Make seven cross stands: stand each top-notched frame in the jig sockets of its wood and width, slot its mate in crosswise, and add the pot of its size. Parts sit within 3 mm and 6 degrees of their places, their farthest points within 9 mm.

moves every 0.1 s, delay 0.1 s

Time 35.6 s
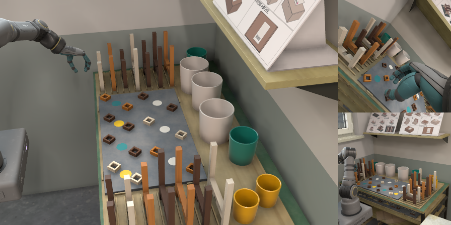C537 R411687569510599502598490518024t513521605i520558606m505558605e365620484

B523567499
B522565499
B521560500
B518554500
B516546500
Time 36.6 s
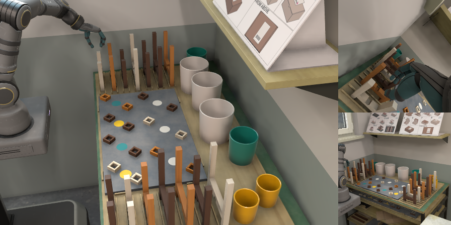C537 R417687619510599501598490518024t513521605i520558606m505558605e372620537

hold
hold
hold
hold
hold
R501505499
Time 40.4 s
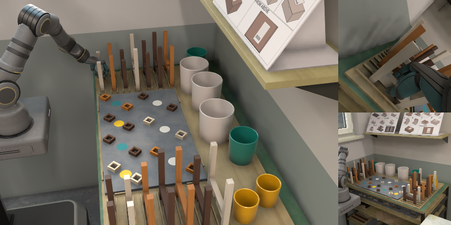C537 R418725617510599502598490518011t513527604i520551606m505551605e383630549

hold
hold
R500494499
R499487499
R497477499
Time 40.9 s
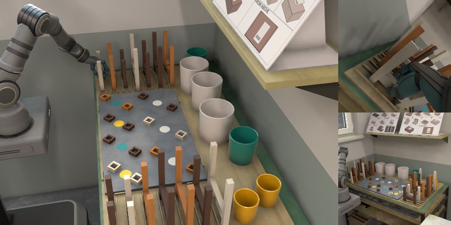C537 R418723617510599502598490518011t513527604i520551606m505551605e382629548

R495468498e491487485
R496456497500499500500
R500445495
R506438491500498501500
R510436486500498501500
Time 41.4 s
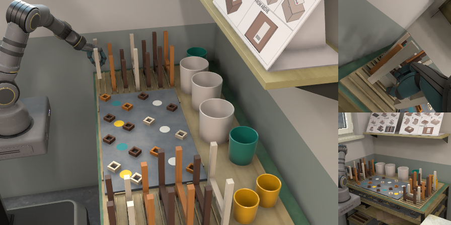C537 R417706616510599502598490519011t513527604i520551606m505551605e377624541

R516438478500496501500
R521443470500495500500
R526452461500493500500
R530461454500492500500
R532472448499492501500
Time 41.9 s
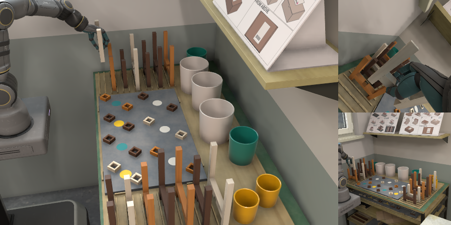C537 R425681604509600503596490526011t513527604i520551606m505551605e362615528

R533480444499491500500
R533488441499490500500
R532494439500490500500
R530501438499490501500
R528506437499490501500
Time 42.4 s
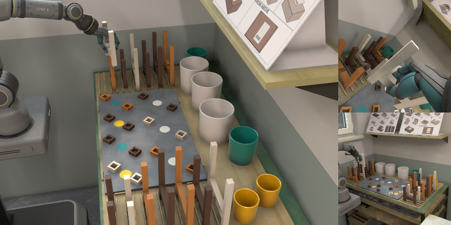C537 R439674579508600504592491539011t513527604i520551606m505551605e348614522

R526510437499490500500
R524512437499490500500
R522515437499490500500
R521516437499490501500
R519518436499490500500t501518493i499490496m500493497
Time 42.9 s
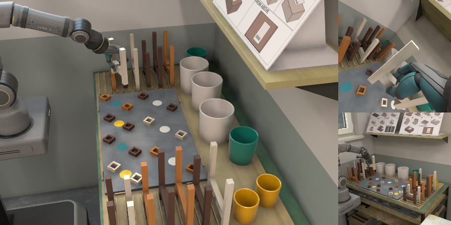C537 R449679551507600504585492553011t513527604i520551606m505551605e350614518

R517518436499490500500
R515519436499490500500
R514519436499490500500
R512520435499490500500
R510520435499490500500
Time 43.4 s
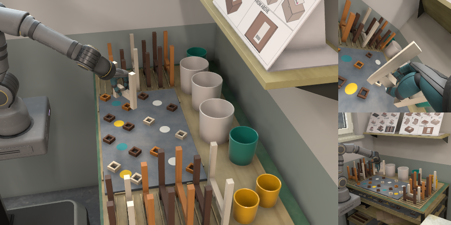C537 R456687522506600504576493565011t512527604i520551605m506552605e362615517

R508521435499491500500
R506521436500491500500
R504523436500491501500
R503524436500491501500
R502526437499491501500
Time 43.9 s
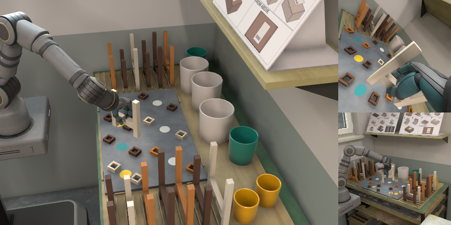C537 R458697493504600505566493575011t512527604i520550605m506552605e380621512

R501528441499492500500
R499530450499493500500
R499530462499495500500t503518494m499491497
R499525478
R500519491
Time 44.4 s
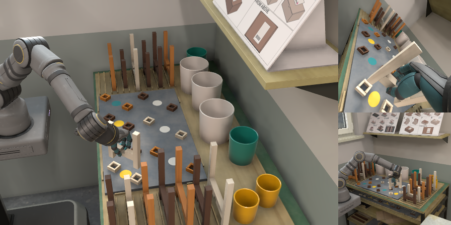C537 R458710470503600505557494582011t512527604i520550605m506552605e394634498

R500510499500500500500
R500504501
hold
hold
hold
Rt504519493m499492496
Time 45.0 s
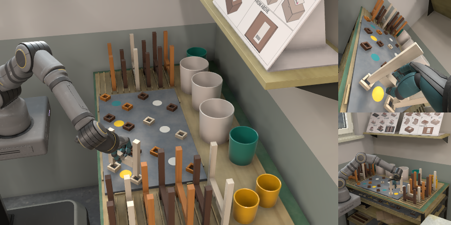C537 R458714469503600505557494582011t512527604i520550605m505551605e396637496

R500500501
hold
hold
hold
R501504501500500498500
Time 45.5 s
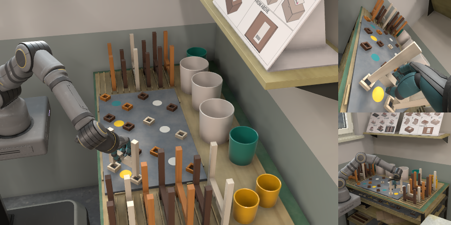C537 R458714469503600505557494582011t513527604i520551605m505551605e396637496

R501509501499499497500
R500511501
R500510501
R500509501
R500507500
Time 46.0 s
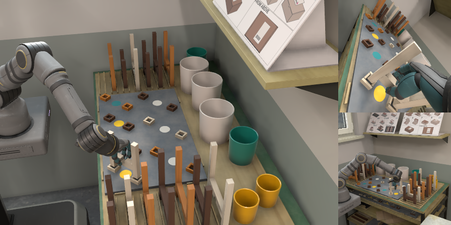C537 R458718470506600504556494583011t513527604i520551605m505551605e396637496

R500504500
hold
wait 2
R500502500t501519493
R500504500
R500506500
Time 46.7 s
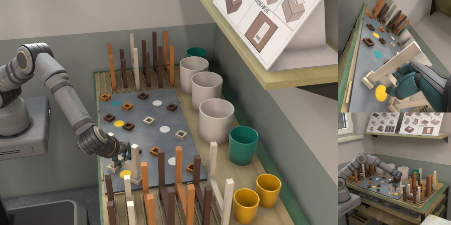C537 R458720470506600504556494583011t513527604i520551605m505551605e397638496

R501506500t501514496i499493498m500494498
Rt501505499i499498499m500498499
R501502500500500499500t500499500i500501500m500501500
R500500500t500499500i500501500m500501500
Rt500499500i500502500m500502500
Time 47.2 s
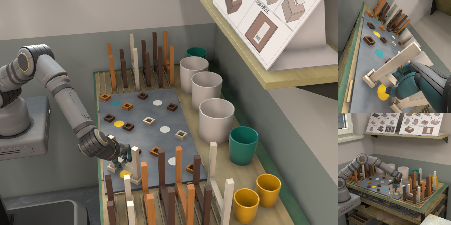C537 R458722470506600504556493583014t513525605i520552605m505552605e397639495

Rt500498500i500502500m500502500
Rt500496500i500505500m500505500
Rm500504500
hold
hold
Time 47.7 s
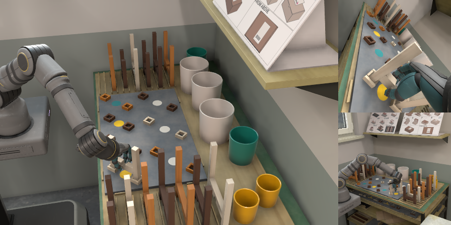C537 R458722470507600504556493583023t513521605i520557605m505557605e397639495

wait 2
R500493500
R500484500
R500467500
R501454502
R501445509500501500500
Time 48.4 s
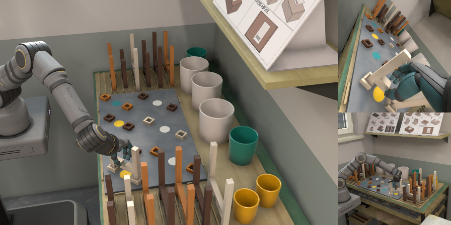C537 R458712470507600504556493583024t513521605i520557605m505557605e394635497

R502443519501502501500
R504448533501504500500
R505455544501506500500
R506465554501508500500
R505472559501509500500
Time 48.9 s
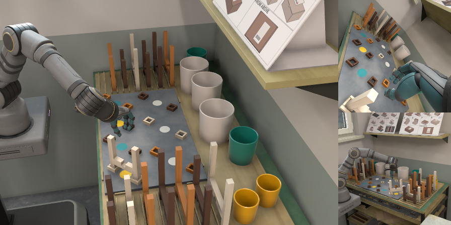C537 R460690484507600504562493578024t513521605i520557605m505557605e384624507

R504479563501509500500
R502484564500509500500
R501488565501509500500
R499491565501509500500
R497493565501510500500
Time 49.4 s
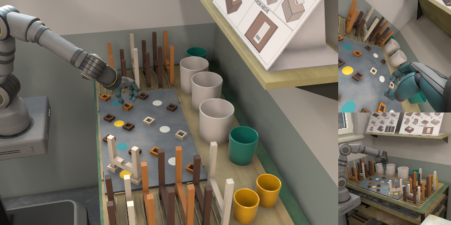C537 R461683513507600504572492569024t513521605i520557605m505557605e370617516

R495495566500510500500
R494497566501510500500
R492499566501509500500
R490500565501510500500
R488500565501510499500
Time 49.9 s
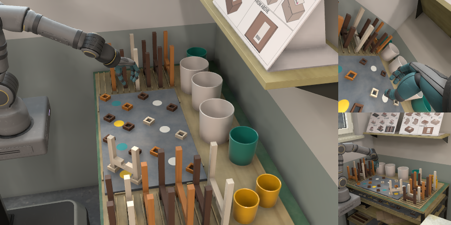C537 R459682540508600503581492558024t513521605i520557605m505557605e362615519

R487501565501510499500
R485502564501510500500
R483502564501510500500
R481502563501510500500
R480502563501510500500
